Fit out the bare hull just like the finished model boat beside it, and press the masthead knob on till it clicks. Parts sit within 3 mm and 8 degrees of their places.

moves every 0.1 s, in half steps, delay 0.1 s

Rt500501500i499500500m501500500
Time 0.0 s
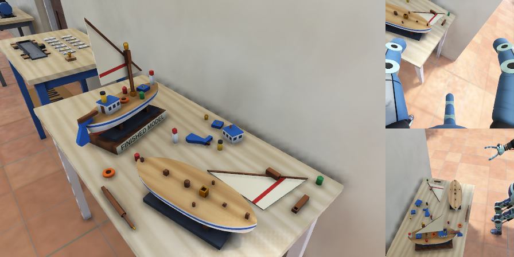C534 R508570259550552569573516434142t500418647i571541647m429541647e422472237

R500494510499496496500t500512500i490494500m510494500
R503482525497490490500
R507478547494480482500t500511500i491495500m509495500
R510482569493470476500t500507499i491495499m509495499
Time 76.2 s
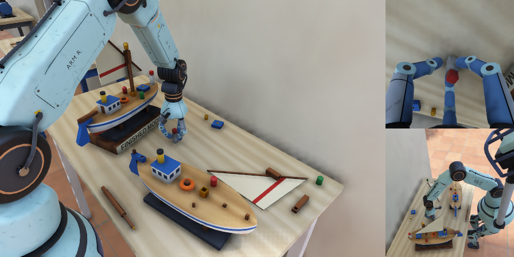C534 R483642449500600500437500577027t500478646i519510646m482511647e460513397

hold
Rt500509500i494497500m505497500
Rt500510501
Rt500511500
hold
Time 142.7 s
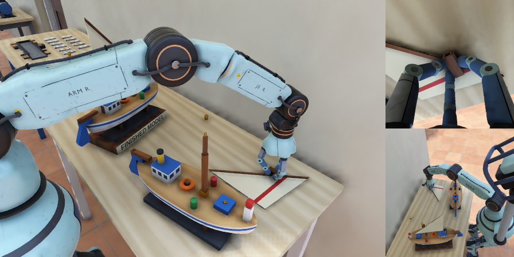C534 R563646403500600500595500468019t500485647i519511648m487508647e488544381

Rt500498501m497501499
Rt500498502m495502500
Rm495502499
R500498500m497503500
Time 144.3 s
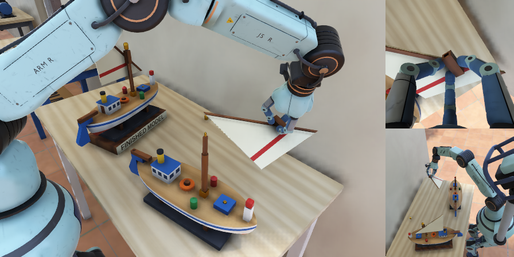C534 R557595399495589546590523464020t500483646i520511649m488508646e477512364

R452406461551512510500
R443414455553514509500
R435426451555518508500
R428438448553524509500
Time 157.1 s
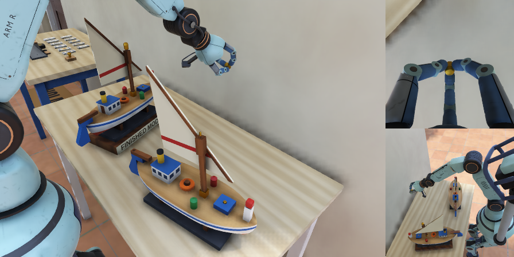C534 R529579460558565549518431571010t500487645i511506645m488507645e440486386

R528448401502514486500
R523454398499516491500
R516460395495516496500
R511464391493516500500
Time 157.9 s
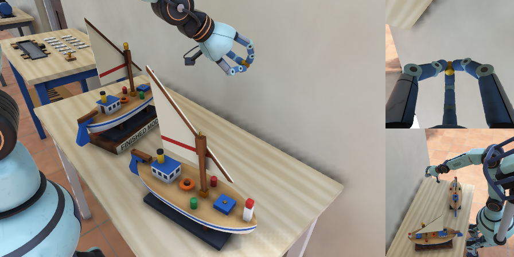C534 R534562416570564531529435570010t500487645i511506645m488507645e424475367

R472490389486516522500
R464494391485516528500i473484479m528483478
R455498397486516532500
R449502401488518535500
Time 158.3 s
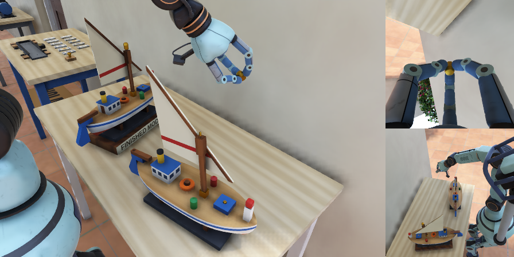C534 R526560392560578517547448571010t500487645i511506645m488507645e414473361

R442508409488518538500
R436514411489516540500
R434524422492516540500
R437532432495514541500
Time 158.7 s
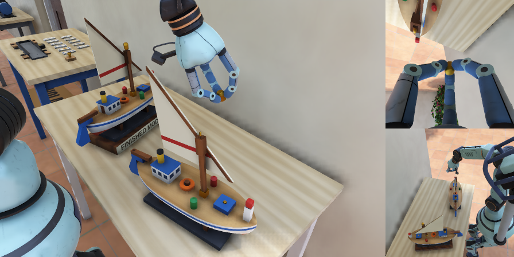C534 R513562372538592505567468567010t500487645i511506645m488507645e408472360

R454540457494510533500
R474544477496506525500
R490530493498502514500
R496512498
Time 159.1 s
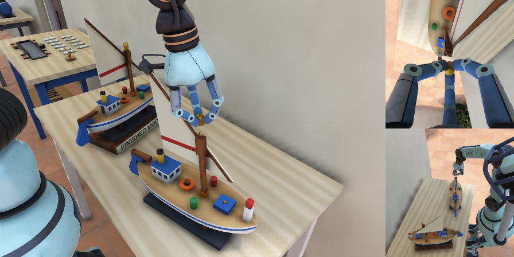C534 R504571364519598501576485563010t500487645i511506645m488507645e412472361

hold
hold
R502504503495500506500
R505510507488502511500t500523485
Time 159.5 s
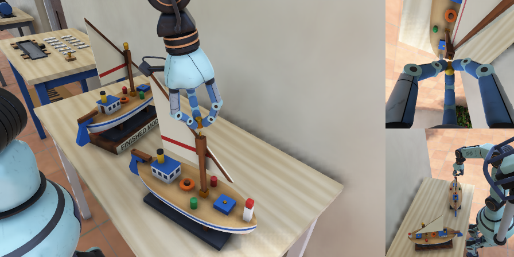C534 R503571363517599500576487563010t500487645i511506645m488507645e413472361

R505516504
R503516500497500502500
R500514500
R500510500
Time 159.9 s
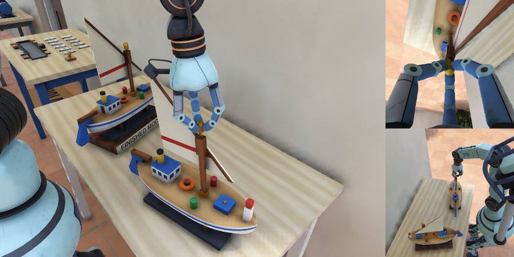C534 R504575364512599495577494563010t500487645i511506645m488507645e418473361

R502510499
R502508499
hold
hold
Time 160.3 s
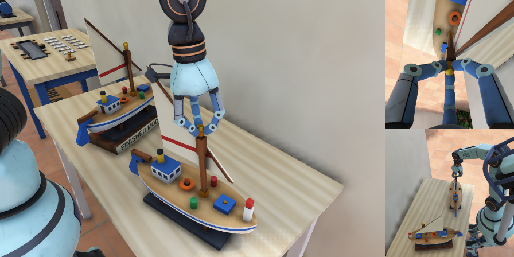C534 R504577364512599495577494563010t500487645i511506645m488507645e419473361

hold
R500504500t500526482i470482475m531481473
R498508501t500527481i469481473m532480472
R500510500
R500510500
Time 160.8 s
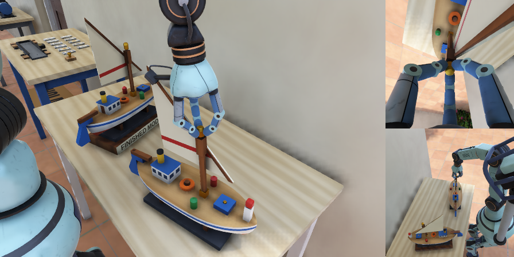C534 R504577364513599495577493563010t500488645i511506645m488507645e420474361

R500514500
R500516500
hold
Rt500525483i468481472m533481471
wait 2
R500504500
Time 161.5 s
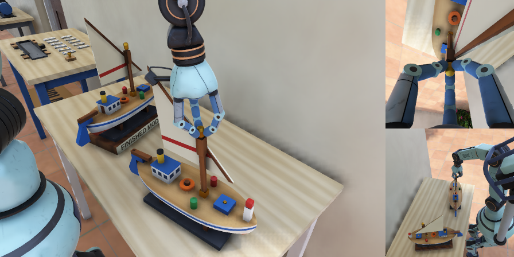C534 R504578364513599495577493563009t500489644i510506644m488508645e420474361

R499494498
R500490500
R500488500
hold
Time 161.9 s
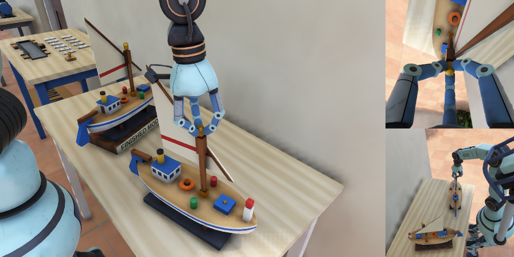C534 R504577364512599495577494563010t500488644i511506644m488507645e419474361

hold
hold
R501502502
R502504503
R503508505
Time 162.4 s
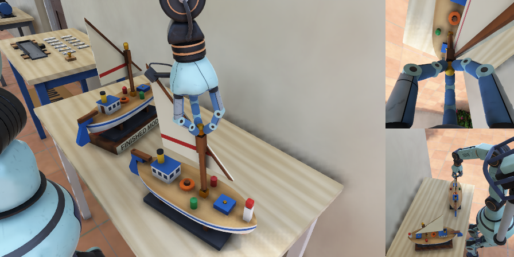C534 R504576364512599495577494563010t500488644i511506644m488507645e419473361

R503510505
hold
R500502500
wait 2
Rt500514492i482490488m518489488
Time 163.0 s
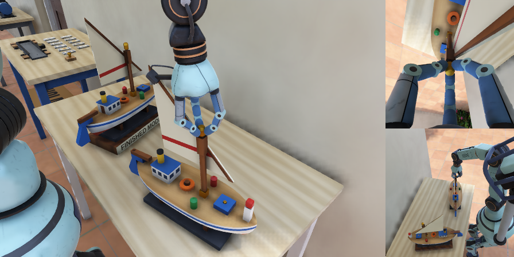C534 R505578365512599495577494563010t500488644i511506644m488507645e420474362

R500500500t500501500i499500500m501500500
R500498500t500498500i502501500m499501500
R500494500t500496500i503501500m497502500
R500480500
R500468500
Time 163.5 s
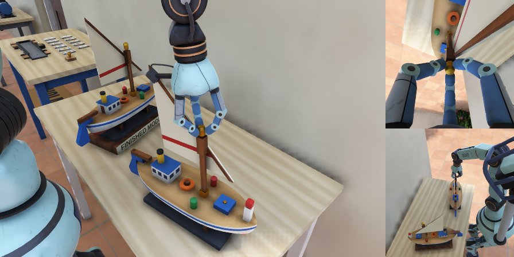C534 R505577365512599495577494563017t500484645i514508645m485509645e420474361

R499464498t500499500i502501500
R500468500t500497501i503502501m498500501
R500480500i503502501m498501501
R500494500t500497501i503502501m498501501
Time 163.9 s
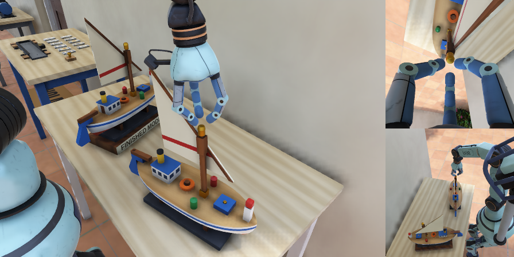C534 R505569365513599495577493563020t500482645i516509645m484510646e417473361

Rt500498501
Rt500498501i502501501
R503498500500500497500t500492501i506504501m494503501
R508484501503500488500t500481501i516510501m483509501
R518468502506500478500t500477500i520512500m479512500
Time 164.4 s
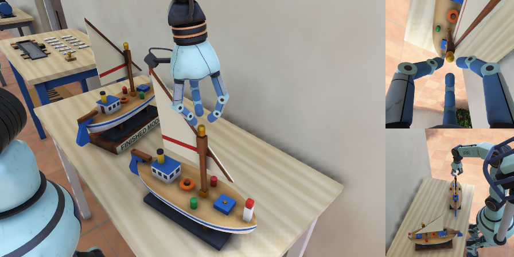C534 R505569365513599495577493563027t500478646i519511646m482511646e416473361

R542464504512498465500
R569470507515498455500
R583482509513498453500
R580492509510500459500
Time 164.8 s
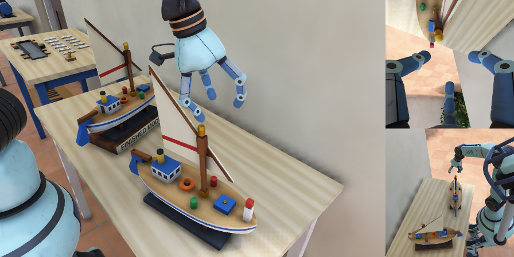C534 R515562366537593503572470563071t500456647i537522646m462522646e410472360

R566500507505500469500
R545506505503500483500
R524506503
R508502501500500497500
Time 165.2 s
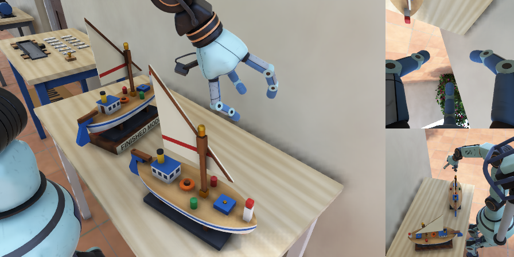C534 R529561368556583507563452561074t500455646i539523646m461523646e415473361

hold
hold
hold
hold
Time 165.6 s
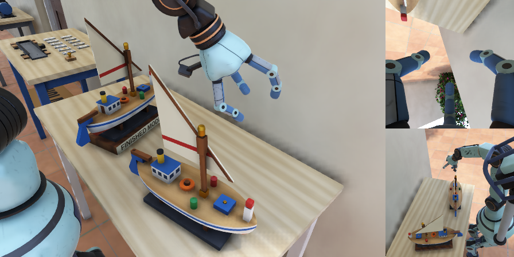C534 R530562368557582507563451561074t500455646i539523646m461523646e416473361

hold
hold
hold
hold
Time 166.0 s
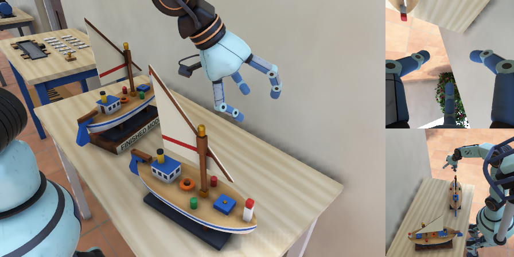C534 R530562368557582507563451561074t500455646i539523646m461523646e416473361

hold
hold
hold
hold
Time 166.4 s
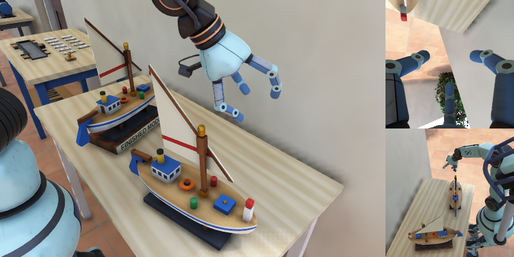C534 R530562368557582507563451561074t500455646i539523646m461523646e416473361

done
